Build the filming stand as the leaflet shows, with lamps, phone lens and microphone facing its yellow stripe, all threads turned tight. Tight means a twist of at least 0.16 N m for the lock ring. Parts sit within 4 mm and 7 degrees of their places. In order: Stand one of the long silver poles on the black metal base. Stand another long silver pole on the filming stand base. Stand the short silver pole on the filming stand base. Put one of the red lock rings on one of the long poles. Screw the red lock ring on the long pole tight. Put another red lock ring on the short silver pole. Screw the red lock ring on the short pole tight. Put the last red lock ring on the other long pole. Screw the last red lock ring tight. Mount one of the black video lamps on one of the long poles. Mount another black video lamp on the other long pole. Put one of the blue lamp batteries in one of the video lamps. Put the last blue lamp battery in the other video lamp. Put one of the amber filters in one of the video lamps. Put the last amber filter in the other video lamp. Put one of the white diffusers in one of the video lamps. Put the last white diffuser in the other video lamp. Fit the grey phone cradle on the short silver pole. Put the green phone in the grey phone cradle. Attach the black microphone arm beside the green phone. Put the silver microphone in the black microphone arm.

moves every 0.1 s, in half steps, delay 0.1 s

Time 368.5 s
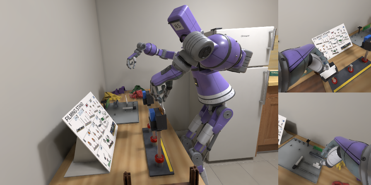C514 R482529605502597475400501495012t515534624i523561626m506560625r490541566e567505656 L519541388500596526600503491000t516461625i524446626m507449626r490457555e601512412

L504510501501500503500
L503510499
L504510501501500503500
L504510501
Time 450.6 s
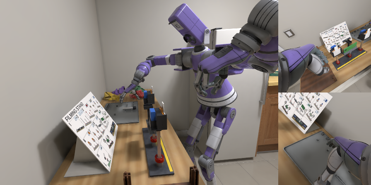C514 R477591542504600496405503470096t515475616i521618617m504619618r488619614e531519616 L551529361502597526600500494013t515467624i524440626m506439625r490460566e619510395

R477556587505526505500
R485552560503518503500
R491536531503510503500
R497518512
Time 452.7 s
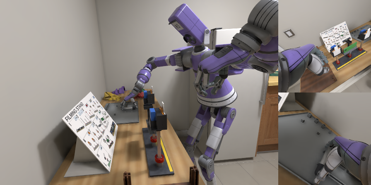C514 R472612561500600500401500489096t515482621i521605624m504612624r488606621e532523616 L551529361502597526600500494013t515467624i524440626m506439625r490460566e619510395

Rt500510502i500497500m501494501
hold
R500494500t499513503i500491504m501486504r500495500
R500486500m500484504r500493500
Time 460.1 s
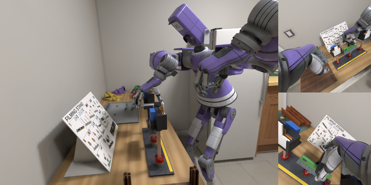C514 R508560424499600501401499485096t515487622i521599626m504615623r488600621e529511503 L551529361502597526600500494013t515467624i524440626m506439625r490460566e619510395

Rt500497498i500503499m500502498r500504500
Rt500493496i500509495m500505495r500511497
Rt499493496i500514493m500503496r500513495
Rt500495498i500512493m500500498r500511495
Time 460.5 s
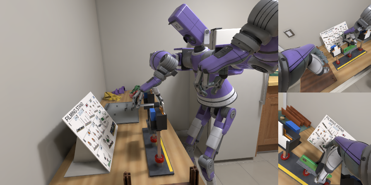C514 R508560424499600501401499485096t515483620i521603625m504618621r488605621e529511503 L551529361502597526600500494013t515467624i524440626m506439625r490460566e619510395

Ri500508496m500497501r500506497
R500494500
R500480500
R500460500
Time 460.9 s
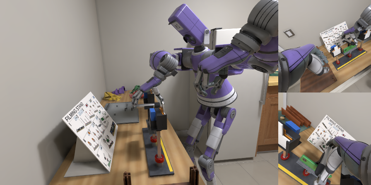C514 R508560424499600501401499485096t515478618i521615618m504617619r488616616e529511503 L551529361502597526600500494013t515467624i524440626m506439625r490460566e619510395

R500438500
R500420500
R500404500
R500402500
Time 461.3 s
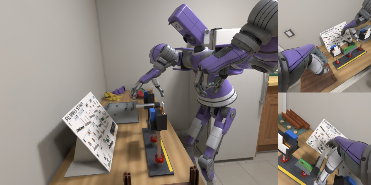C514 R508547424499600501401499485096t515478618i521616618m504617620r488616616e530505503 L551529361502597526600500494013t515467624i524440626m506439625r490460566e619510395

R500418500e521444496
R500444500e517454498
R500474500e508476500
Re500494500
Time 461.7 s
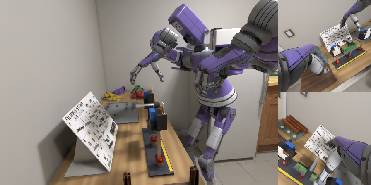C514 R508530424499600501401499485096t515478618i521616618m504617620r488616616e534494503 L551529361502597526600500494013t515467624i524440626m506439625r490460566e619510395

hold
hold
hold
hold
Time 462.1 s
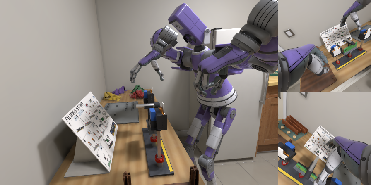C514 R508530424499600501401499485096t515478618i521616618m504617620r488616616e534493503 L551529361502597526600500494013t515467624i524440626m506439625r490460566e619510395

hold
hold
hold
hold
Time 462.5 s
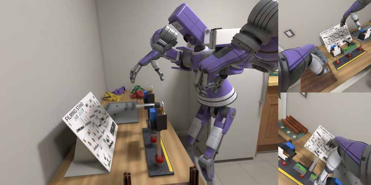C514 R508530424499600501401499485096t515478618i521616618m504617620r488616616e534493503 L551529361502597526600500494013t515467624i524440626m506439625r490460566e619510395

hold
hold
hold
hold
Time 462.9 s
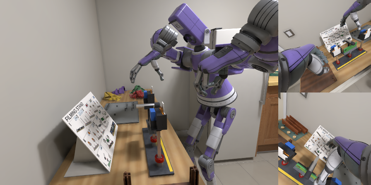C514 R508530424499600501401499485096t515478618i521616618m504617620r488616616e534493503 L551529361502597526600500494013t515467624i524440626m506439625r490460566e619510395

done
